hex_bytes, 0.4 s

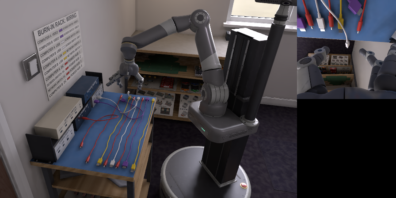R -101 706 1297, -3 98 18, -99 -5 13, 93, tips 0 -65 176, 30 125 157, 0 51 178, -30 124 157. Base. Camera 756, 1 52 85, 100 -3 0

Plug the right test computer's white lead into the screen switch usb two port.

8307FE83077C6967A19988008927FC800800800800745800800800800800800800
